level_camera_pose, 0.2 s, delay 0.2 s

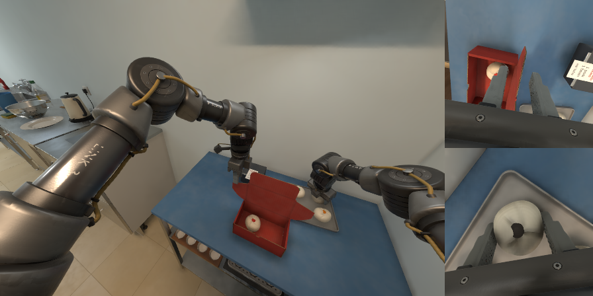R 499 648 475, 37 91 18, 45 0 -89, 60. L 64 456 431, 0 100 0, 45 0 89, 31. Base. Camera 670, 0 58 82, 100 0 0
R625662369537591518545500411060 L516614358500600500545500589031 B500500500

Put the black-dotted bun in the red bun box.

R625660369536591518545500411059
